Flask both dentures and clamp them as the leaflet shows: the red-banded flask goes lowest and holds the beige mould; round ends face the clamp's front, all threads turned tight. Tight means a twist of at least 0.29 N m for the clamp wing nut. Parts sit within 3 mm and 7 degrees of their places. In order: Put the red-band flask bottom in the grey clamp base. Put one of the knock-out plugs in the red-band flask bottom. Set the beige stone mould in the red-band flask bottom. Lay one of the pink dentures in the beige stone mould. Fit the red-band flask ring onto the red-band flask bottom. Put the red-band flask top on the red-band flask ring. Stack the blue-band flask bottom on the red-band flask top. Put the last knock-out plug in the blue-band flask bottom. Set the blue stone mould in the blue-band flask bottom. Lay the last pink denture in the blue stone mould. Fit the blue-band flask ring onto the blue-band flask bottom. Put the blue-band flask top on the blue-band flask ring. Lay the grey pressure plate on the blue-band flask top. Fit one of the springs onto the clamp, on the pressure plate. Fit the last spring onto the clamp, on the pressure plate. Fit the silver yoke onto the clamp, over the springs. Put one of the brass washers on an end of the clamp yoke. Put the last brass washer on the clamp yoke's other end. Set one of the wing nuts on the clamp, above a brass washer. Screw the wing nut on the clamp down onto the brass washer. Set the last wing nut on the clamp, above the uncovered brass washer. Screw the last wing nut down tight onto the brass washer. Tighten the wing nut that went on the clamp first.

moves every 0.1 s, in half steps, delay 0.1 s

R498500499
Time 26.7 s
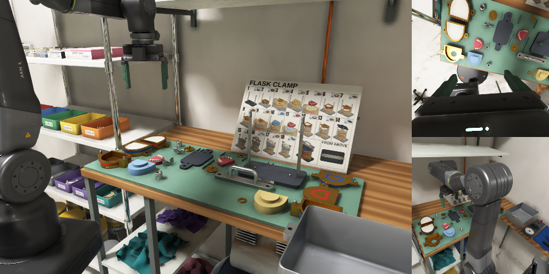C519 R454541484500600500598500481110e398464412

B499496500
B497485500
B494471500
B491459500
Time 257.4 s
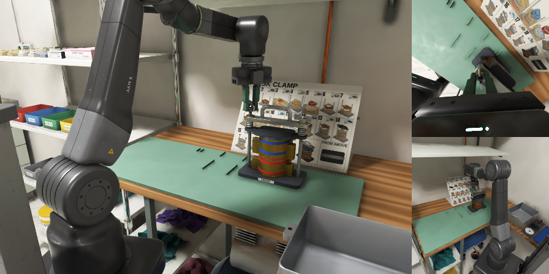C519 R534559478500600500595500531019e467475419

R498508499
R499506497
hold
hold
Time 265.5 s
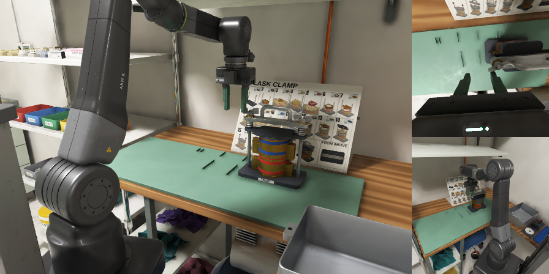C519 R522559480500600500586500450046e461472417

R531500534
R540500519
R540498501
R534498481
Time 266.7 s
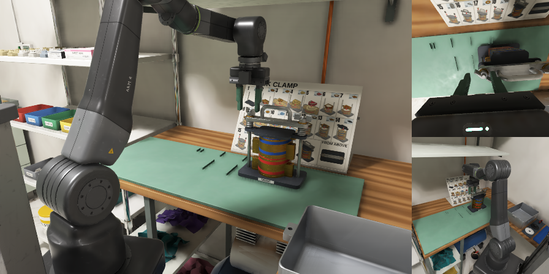C519 R532559479500600500587500450046e466474419

R500500494500470500500
R505502493500452500500
R507506494500440500500
R502510496500448500500
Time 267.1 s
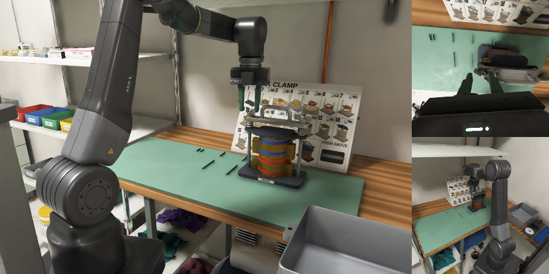C519 R533559478500600500595500470029e467475419

R499514497500464500471
R496508498500482500500
hold
hold
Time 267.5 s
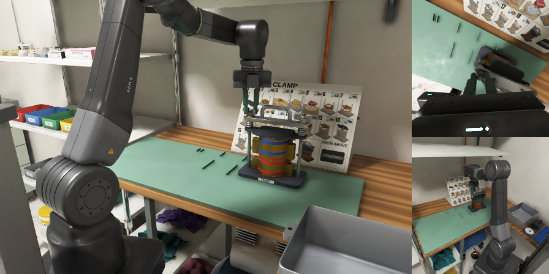C519 R534561478500600500600500498018e467475420

hold
hold
R497504497500546500500
R499504497500594500500
R496504498500612500500
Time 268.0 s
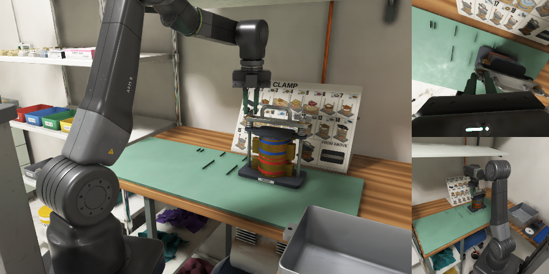C519 R534561478500600500597500476018e467475420

R496504498500614500500
R496504498500614500500
R496504498500614500500
R496504498499614502500
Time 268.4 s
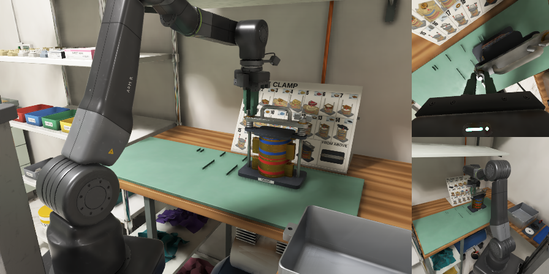C519 R534561478500600500556500417018e467475420

R496504498499612502500
R496504498500604500500
R496504498500592500500
R498504499500578500500
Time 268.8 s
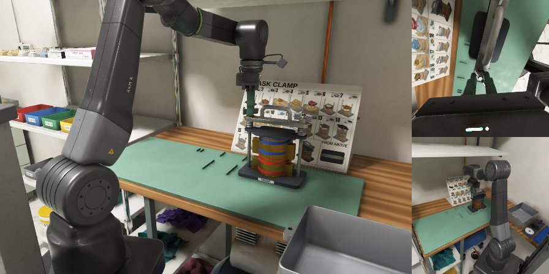C519 R534561478500600500472500404018e467475420

R498504499500568500500
R498504499500556500500
R498504499500546500500
R498504499500538500500
